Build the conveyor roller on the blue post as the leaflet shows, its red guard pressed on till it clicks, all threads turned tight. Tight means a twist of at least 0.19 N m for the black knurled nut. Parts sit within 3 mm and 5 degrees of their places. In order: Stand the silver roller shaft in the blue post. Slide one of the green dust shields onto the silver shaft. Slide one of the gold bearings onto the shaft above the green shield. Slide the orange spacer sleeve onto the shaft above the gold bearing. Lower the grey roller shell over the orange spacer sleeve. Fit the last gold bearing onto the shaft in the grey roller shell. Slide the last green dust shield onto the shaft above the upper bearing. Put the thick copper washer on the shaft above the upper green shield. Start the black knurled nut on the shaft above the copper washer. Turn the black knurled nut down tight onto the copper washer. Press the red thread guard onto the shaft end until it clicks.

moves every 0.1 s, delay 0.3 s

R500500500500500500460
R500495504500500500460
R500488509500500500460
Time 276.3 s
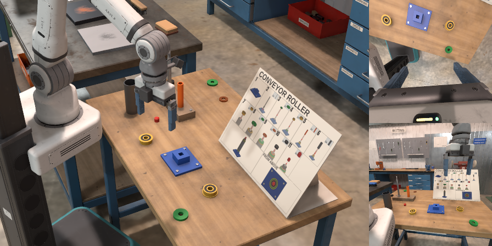C536 R481718546500600500575500434110e413620597

R501485523500501500460
R502486538500502500460
R503490551500502500460
R503494558500502500460
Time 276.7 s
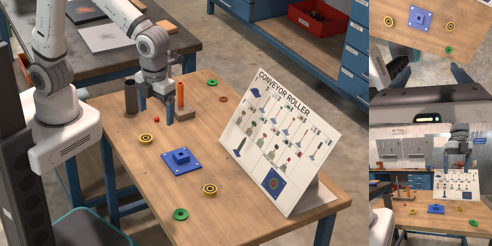C536 R481713553500600500575500433082e410619600

R503498560501503500468
R503501561501503500500
R503503561501503500500
R503503561501503500500
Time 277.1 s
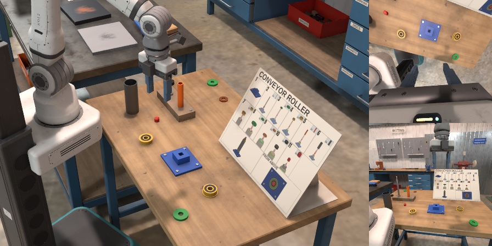C536 R482711575500600499572499431051e402617608

R503504561501503500500
R503506561501504500500
R503507561501504500500
R504507561501503500500
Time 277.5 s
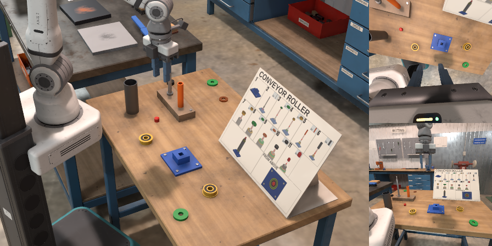C536 R483712601500600499569499428037e398617611

R504508561501503500500
R503509561501504500500
R503509561501504500500
R504510561501503500500
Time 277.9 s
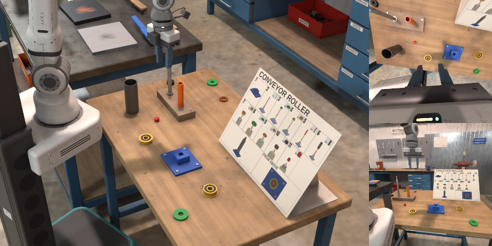C536 R484715628500600500565500424037e401617613

R504511561501503500500
R503512561500503500500
R503513558
R503514553501502500500
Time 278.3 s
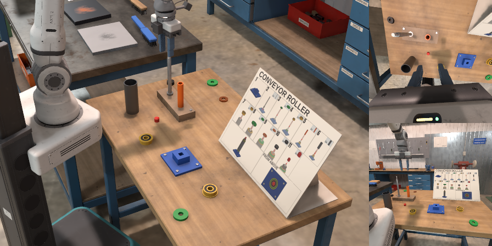C536 R485720654500600500561500421037e410619620

R503513541
R502511528
R501508515
hold
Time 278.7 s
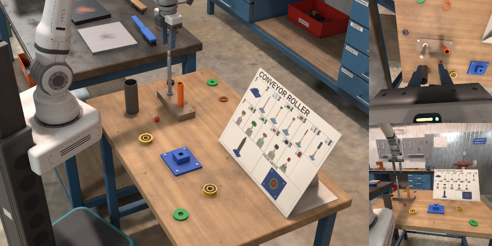C536 R486726677500600499559499419037e419622630

hold
R500500500
hold
R500502500500500500496
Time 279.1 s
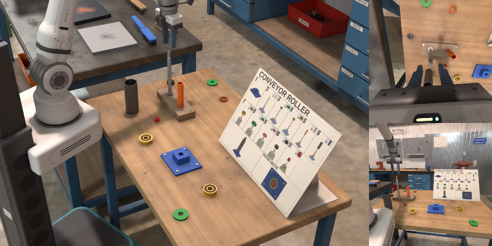C536 R486727680500600500559500419037e421623632

R500509499
R500517499
R500527500
R500533500
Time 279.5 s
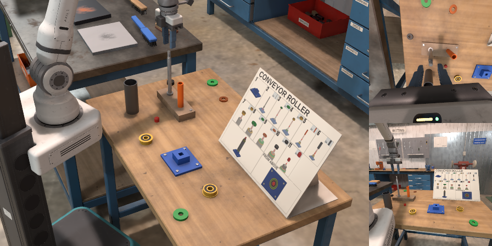C536 R486729680500600500559500419033e422623633

R500534500
R500529500
R499521499
R499513500
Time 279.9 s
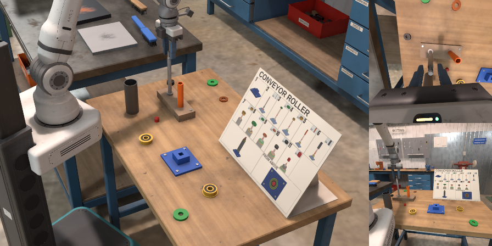C536 R487742680500600500559500419033e427626637

R500506500
hold
hold
R500499500500500500467
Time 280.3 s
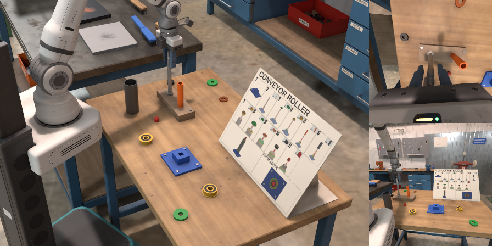C536 R486749680500600500559500419033e430628639

hold
hold
hold
hold
hold
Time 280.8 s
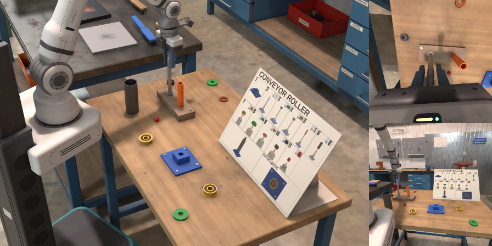C536 R486749680500600500559500419018e430628639

hold
R500494500
R500484500
R496475498
R492470495
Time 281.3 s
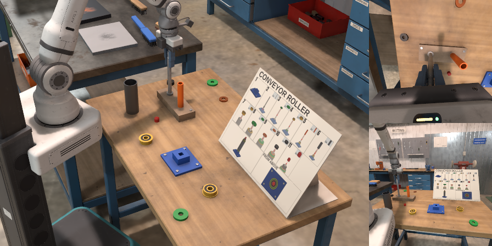C536 R486748680500600500559500419015e430628639

R486472484
R481475469
R481480455
R485485446
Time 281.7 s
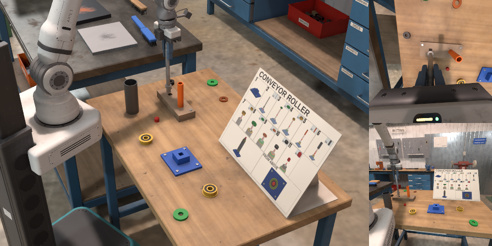C536 R483737677500600500559500419015e422624633

R490491441
R493495439
R496497438
R498499438500501500500
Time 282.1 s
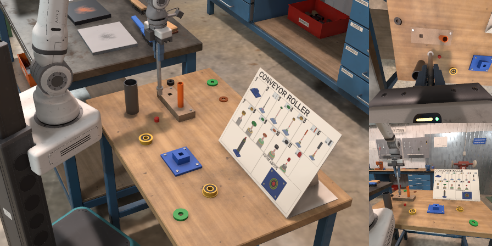C536 R477731655500600500559500419015e409619620

R501501438
R504502438
R508504439
R512505439
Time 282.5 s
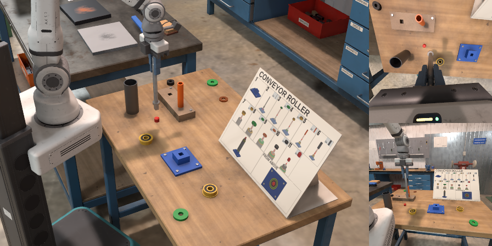C536 R475730628500600501558501419015e402617614

R517507440
R522509442
R529510450
R535511461
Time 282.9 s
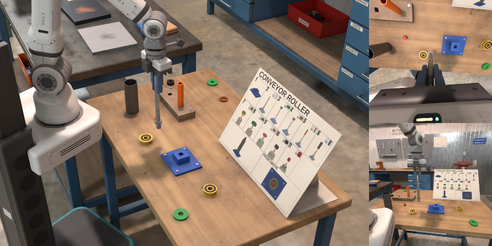C536 R480733602500600501558501419015e407618610

R534509476
R528507489
R517503497
R507501500
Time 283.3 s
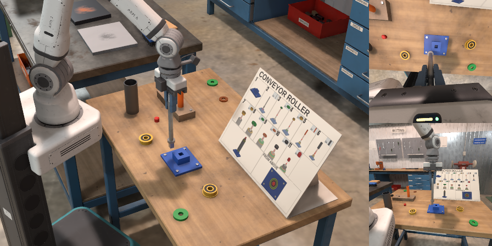C536 R493737585500600501558501419015e422622604

hold
hold
R501503499
R501506499
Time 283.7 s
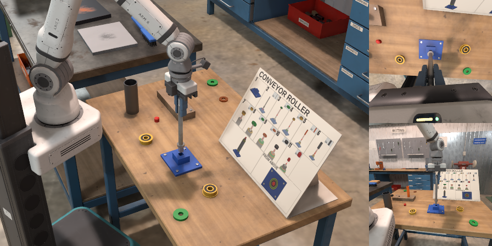C536 R498738584500600500558500419015e426623603

R500507500
R499506500
R499506500
R500507500
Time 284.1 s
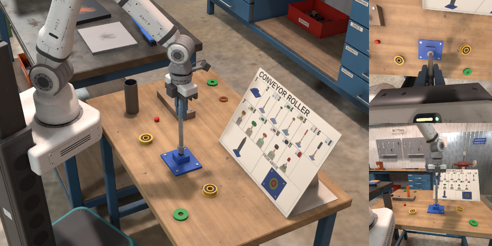C536 R498741584500600500558500419015e428624603

R500509500
R500510500
R500509500
R500505500
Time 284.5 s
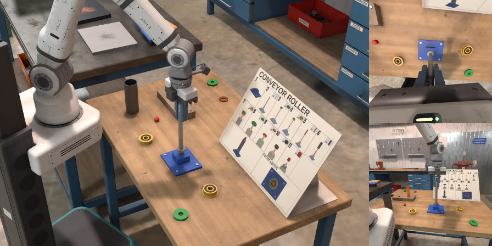C536 R498744584500600500558500419015e430625602

R500502500
hold
hold
R500499500
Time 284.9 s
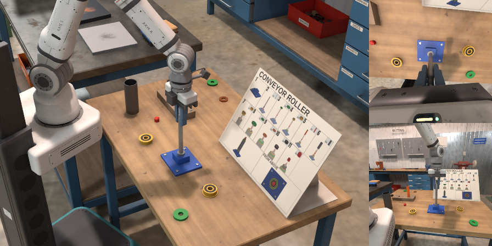C536 R498747584500600500558500419015e432626601

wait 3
R500500500500500500540
R500500500500500500540
R500500500500500500540
R500500500500500500540
R500500500500500500540
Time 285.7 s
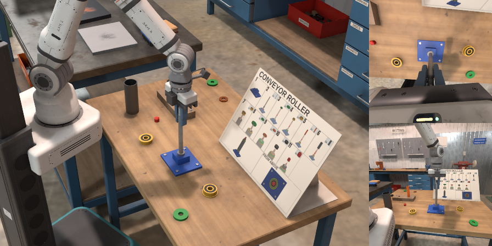C536 R498747584500600500558500419019e432626601

hold
hold
hold
hold
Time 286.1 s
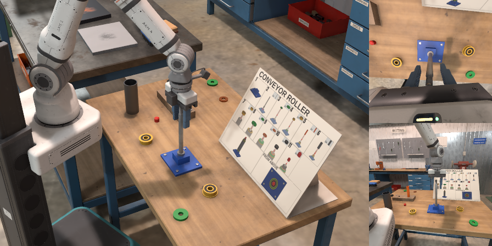C536 R498747584500600500558500419055e432626601

hold
R500496500
R500487500
R500475500
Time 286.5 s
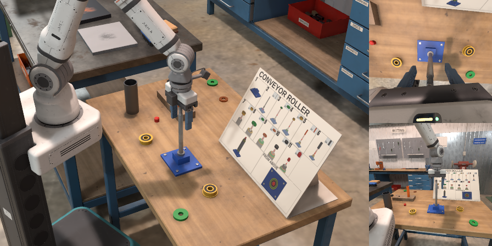C536 R498747584500600500558500419068e432626601

R500461500
R500456497499500501500
R500462490498502503500
R499475479497505505500
